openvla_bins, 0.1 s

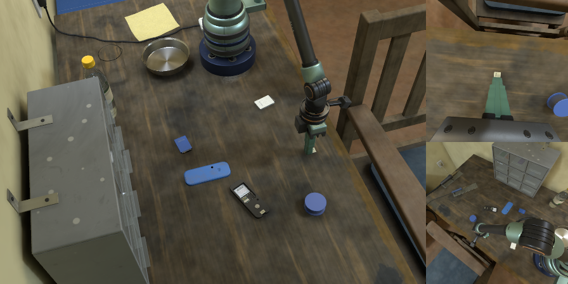R 252 19 1292, 7 60 79, 25 76 -60, 0. Camera 1067, -7 -60 -79

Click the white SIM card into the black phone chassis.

131 127 128 128 128 128 1
